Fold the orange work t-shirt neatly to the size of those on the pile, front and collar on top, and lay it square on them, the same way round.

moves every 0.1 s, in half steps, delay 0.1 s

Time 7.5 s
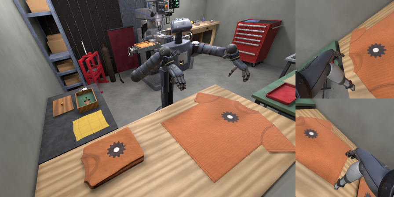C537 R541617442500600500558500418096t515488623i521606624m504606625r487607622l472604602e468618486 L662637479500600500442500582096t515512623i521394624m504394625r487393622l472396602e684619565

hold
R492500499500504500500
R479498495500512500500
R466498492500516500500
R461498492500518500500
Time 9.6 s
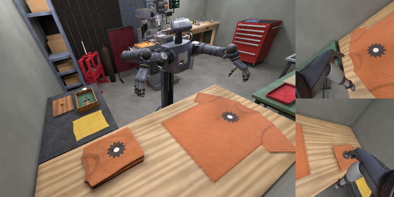C537 R486615428501600500464500407096t515488623i521606624m504606625r487607622l472604602e451588516 L662637479500600500442500582096t515512623i521394624m504394625r487393622l472396602e684619565

R446498487501528501500
R448498487499526501500
R453498489499524501500
R457498490500522500500
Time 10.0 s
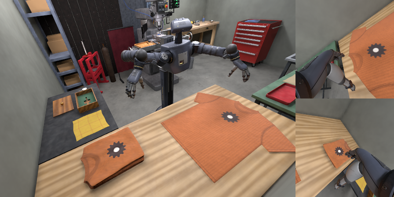C537 R473615425500600500443500418096t515488623i521606624m504606625r487607622l472604602e451586516 L662637479500600500442500582096t515512623i521394624m504394625r487393622l472396602e684619565

R462498491500520500500
R468498491500518500500
R478498496501512501500
R492500499
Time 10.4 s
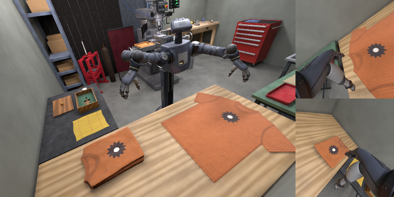C537 R466615423500600500433501426096t515488623i521606624m504606625r487607622l472604602e452586514 L662637479500600500442500582096t515512623i521394624m504394625r487393622l472396602e684619565

hold
hold
R518504503500494500500t500505501i500496501m500495500r500495500l500497502 L507500507t500496501i500504501m500505500r500505500l500503502
R538506506499488499500t500512501i500488501m500488500r500488500l500491505 L512500516t500489501i500512501m500512500r500512500l500509505
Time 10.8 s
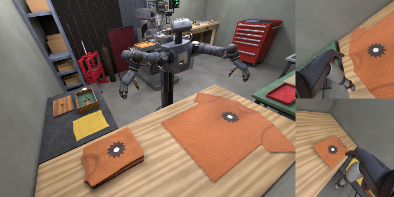C537 R466615423500600501433500425096t515488623i521605624m504606625r487606622l472604602e452586514 L662637479500600500442500582096t515512623i521395624m504394625r487393622l472396602e684619565

R550508509499484499500t500512501i500487501m500488500r500488500 L517500522t500489501i500513501m500512500r500512500
R557510510500480500500t500512500i500489500m500488500r500488500l501491504 L521500524t500488500i500511500m500512500r500512500l501509504
R563512511500478500500t500512500i500489500m500488500r500488500l501490503 L523500525t500488500i500511500m500512500r500512500l501510503
R567512510500478500500t500504500i500501500m500497500r500494500l500493502 L524500527t500489500i500510500m500511500r500511500l500511502
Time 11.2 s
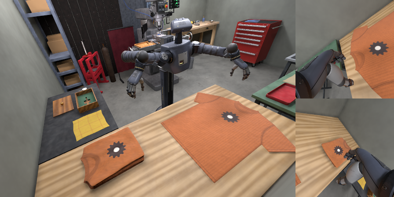C537 R478617425500600500444500417071t515504624i521590626m504591625r488591622l472593608e452587514 L666636484500600500442500582072t515497624i521410626m504410625r488409622l472407608e686620569

R572514511500476500500t500511500i500495500m500497500r500495500l500494501 L525500531t500489500i500505500m500503500r500506500l500506501
R576514513500474500500t500503500i500497500m500496500r500497500l500497500 L526500533t500498500m500502500l500502500
R581516513500472500500t500503500i500497500r500496500l500497500 L528500534t500493500i500505500m500503500r500501500
R587516514500470500500m500499500r500498500 L529502536t501480497i500512499m500508499l500501500
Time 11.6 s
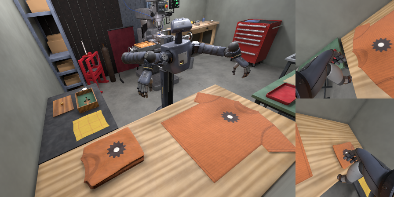C537 R496621428500600500463500407057t515512625i521584626m504584625r488583622l473584609e453591510 L672637492500600500442500582053t515487625i521419626m504418625r488417622l473416609e691622579

R590518514499470499500t501516498i500492499m500497499 L532502536t500496500i500502500m500502500
R587518514500470497500t500501500i500498500m500498500 L532500536t500508500i500495500m500498500
R577516512501474499500t500507499i500496500m500496500 L526500533t499513501i500493500
R566512511500478500500t499492500i500502500m500500501 L521500527
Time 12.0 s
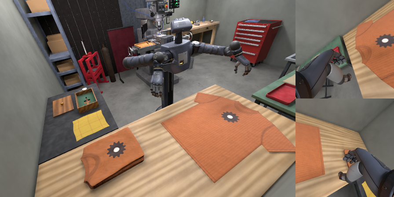C537 R513624431500600500482500402047t515518624i521581626m504581625r488582622l472584609e455596504 L678637499500600500442500582049t515483624i521420626m504419625r488418622l473416609e693622585

R558512508500480500500i500501500m500501500 L520500522
R567514510501478499500m500501500 L522500528e509496535
R583518512501472499500 L528500534e510494542
R594516515499468501500e557546452 L533500537e510496547
